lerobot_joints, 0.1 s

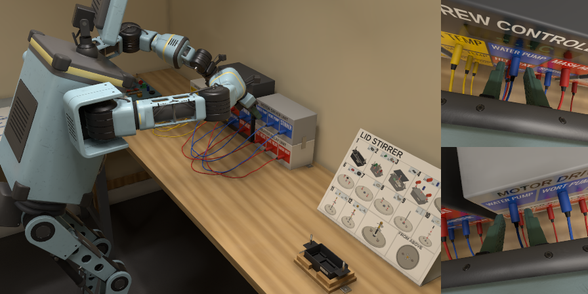R joints 117 18 -98 74 -120 64 -114, 708 -91 164, 61 1 -80, -1 -100 -2, 30. L joints 126 20 -111 77 -111 57 -111, 709 112 178, 61 0 -79, 0 -100 1, 30. Torso joints 422. Base. Camera -340 -1568 970, 46 76 -47, 86 -51 0
{"right_j1.pos": 117.0, "right_j2.pos": 18.3, "right_j3.pos": -98.0, "right_j4.pos": 74.4, "right_j5.pos": -119.6, "right_j6.pos": 64.2, "right_j7.pos": -113.6, "right_grip.pos": 28, "left_j1.pos": 126.2, "left_j2.pos": 19.5, "left_j3.pos": -110.8, "left_j4.pos": 76.7, "left_j5.pos": -111.3, "left_j6.pos": 56.9, "left_j7.pos": -111.2, "left_grip.pos": 28, "t1.pos": 422.2, "forward.pos": 0.0, "left.pos": 0.0, "turn_left.pos": 0.0}

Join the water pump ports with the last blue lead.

{"right_j1.pos": 119.4, "right_j2.pos": 20.7, "right_j3.pos": -97.3, "right_j4.pos": 80.5, "right_j5.pos": -118.9, "right_j6.pos": 67.5, "right_j7.pos": -111.4, "right_grip.pos": 28, "left_j1.pos": 129.2, "left_j2.pos": 21.9, "left_j3.pos": -110.2, "left_j4.pos": 82.6, "left_j5.pos": -111.0, "left_j6.pos": 59.6, "left_j7.pos": -109.1, "left_grip.pos": 28, "t1.pos": 422.4, "forward.pos": -0.1, "left.pos": 0.0, "turn_left.pos": 0.0}
